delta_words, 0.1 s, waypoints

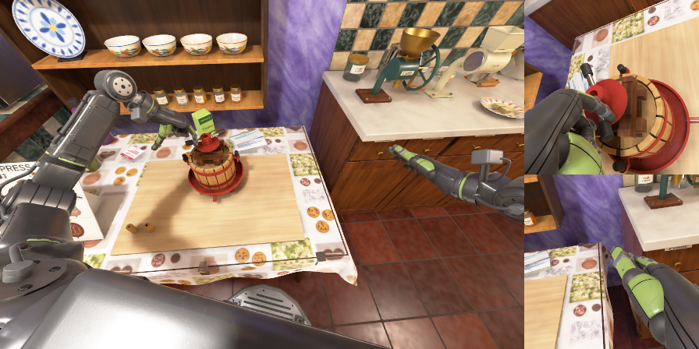R 331 389 299, -63 74 22, 32 -1 95, 28, tips 55 104 74, 26 141 100, 5 154 102, -18 145 97, -40 123 85. L -266 412 455, -12 99 -9, -82 -15 -56, 82, tips 3 29 113, 21 -91 126, 7 -45 63, -10 -43 56, -22 -42 51. Base. Camera 674, 0 78 63, 100 0 0

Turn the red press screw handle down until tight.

R right 0 tipaway 0i500503496m500500500r500499501l500500500 L left 8 down 1 away 34 tipaway 0 open 1t500500500i496496498r500500500l500500500 B500499500
